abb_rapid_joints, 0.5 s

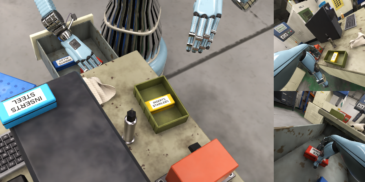R joints 25 54 -36 105 81 -39 -33, 455 -96 553, -15 8 -98, 50 86 -1, 62, tips 16 50 128, 25 128 128, 7 128 127, -11 129 122, -28 131 106. L joints 39 65 19 133 60 -102 38, 525 288 928, 0 0 -100, -100 0 0, 108, tips 16 -23 126, 25 -155 127, 6 -155 127, -11 -156 122, -28 -156 103. Torso joints 205. Camera 1266 203 1614, -57 -5 -82, -21 97 8
T_ROB_R: MoveAbsJ [25.0,53.7,-36.0,104.6,81.4,-39.1,-33.3], vmax, fine, tool0;
T_ROB_R: g_MoveTo 62.0;
T_ROB_R: Set_thumb [15.8,49.6,127.8];
T_ROB_R: Set_index [25.2,128.4,127.7];
T_ROB_R: Set_middle [6.5,128.0,127.2];
T_ROB_R: Set_ring [-11.4,128.7,122.4];
T_ROB_R: Set_little [-28.0,131.5,106.1];
T_ROB_L: MoveAbsJ [39.0,65.4,18.6,132.7,60.5,-102.3,38.4], vmax, fine, tool0;
T_ROB_L: g_MoveTo 108.0;
T_ROB_L: Set_thumb [16.1,-22.9,126.4];
T_ROB_L: Set_index [24.9,-155.2,127.3];
T_ROB_L: Set_middle [6.5,-155.1,127.3];
T_ROB_L: Set_ring [-11.4,-155.9,122.4];
T_ROB_L: Set_little [-28.0,-155.7,103.1];
Set_torso [205.3];

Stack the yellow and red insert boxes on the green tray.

T_ROB_R: MoveAbsJ [24.8,53.0,-36.4,103.6,81.3,-38.7,-34.2], vmax, fine, tool0;
T_ROB_R: g_MoveTo 50.8;
T_ROB_R: Set_thumb [16.3,53.2,127.8];
T_ROB_R: Set_index [26.2,120.9,127.7];
T_ROB_R: Set_middle [7.0,120.5,126.7];
T_ROB_R: Set_ring [-11.4,121.7,122.4];
T_ROB_R: Set_little [-27.0,129.5,106.1];
